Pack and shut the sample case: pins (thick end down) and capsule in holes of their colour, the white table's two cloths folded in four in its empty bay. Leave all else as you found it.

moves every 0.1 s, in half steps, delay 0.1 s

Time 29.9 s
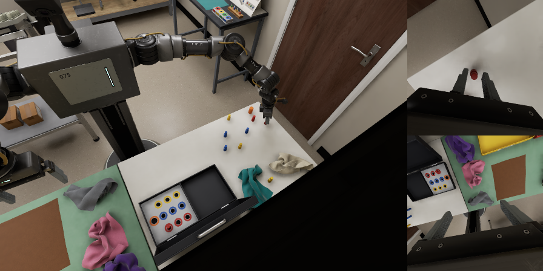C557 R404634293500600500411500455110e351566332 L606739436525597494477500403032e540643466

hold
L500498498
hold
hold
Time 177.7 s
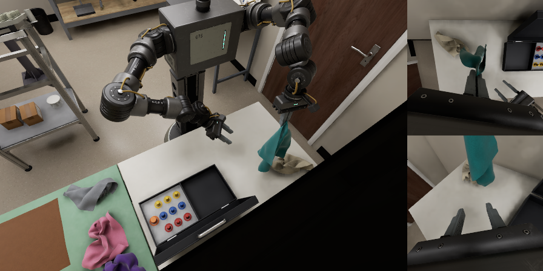C557 R543702380576564487483500401049e438630365 L586660370505598483404500474002e591592445

R501500496500496498500 L504498503498522500500
R503500496 L506500503498526500500
R503500494500496498500 L506500503498532500500
R503498494500494498500 L508500503500532500500
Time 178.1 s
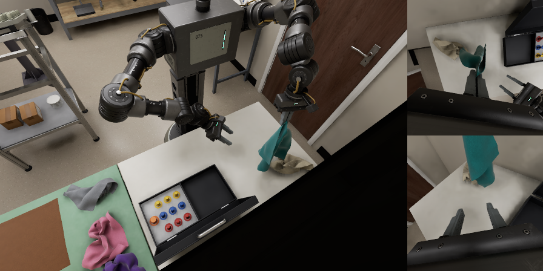C557 R544702379577563489486500401052e436631365 L588659371501598481400500494002e594590447

R501498494500494498500 L506500503500534500500
R501500494500496498500 L503500504500534500500
R501500494498496498500 L505498505498534500500
R503500494498494498500 L505498505498534502500
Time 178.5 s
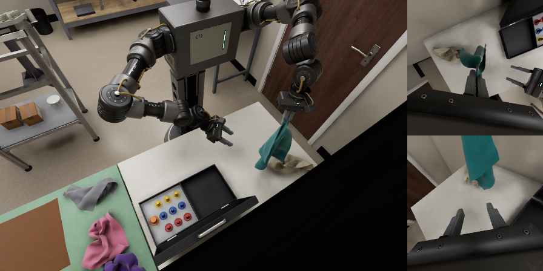C557 R544702378578562491489500401052e435632365 L588660371498598481401500514002e597589448

R503500494500494498500 L506498503498534502500
R503500494500496498503 L506500503500534500500
R501500494500496498500 L506500503500534500500
R501500494500494498500 L503500504498532500500
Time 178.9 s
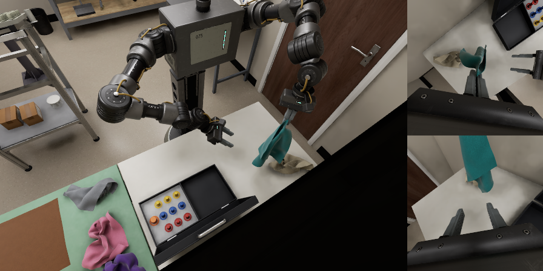C557 R544702376579561495493500400055e434633365 L590660372492598482408500540002e599588450

R501500494500494498500 L505498505498532500500
R503500494500494498500 L507500505500534500500
R503500494 L508500503500534502500
R501500494500496498500 L504500503500534502500
